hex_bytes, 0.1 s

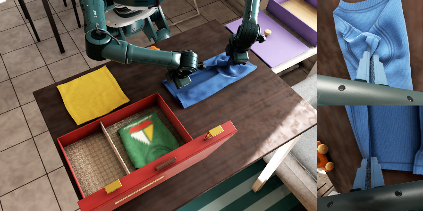R 48 894 780, -24 88 41, 44 48 -76, 5. L 298 871 859, -4 95 30, 8 30 -95, 5. Base. Camera 924, 0 81 59, 100 0 0

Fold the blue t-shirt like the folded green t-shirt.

800800800800800800EF7800800800800800800F0C800800800
